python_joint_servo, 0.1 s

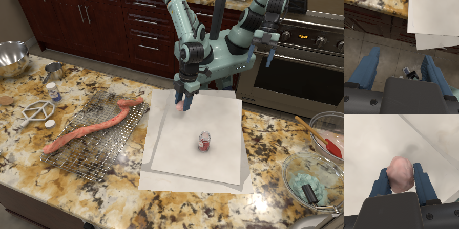R joints 50 9 35 103 -37 59 75, 346 -404 77, 4 -16 -99, -97 -25 0, 39. L joints -28 5 12 122 -24 34 11, 320 -43 155, 35 -37 -86, -67 -74 5, 69. Torso joints 333. Camera 972 -718 776, -62 27 -74, 40 92 -1
right.servo_j([0.865, 0.158, 0.604, 1.798, -0.645, 1.025, 1.311])
right.gripper.move(0.039)
left.servo_j([-0.484, 0.086, 0.209, 2.122, -0.425, 0.594, 0.185])
left.gripper.move(0.069)
torso.move(0.333)

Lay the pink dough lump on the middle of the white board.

right.servo_j([0.708, 0.344, 0.614, 1.635, -0.775, 1.120, 1.471])
right.gripper.move(0.036)
left.servo_j([-0.483, 0.086, 0.208, 2.123, -0.424, 0.593, 0.184])
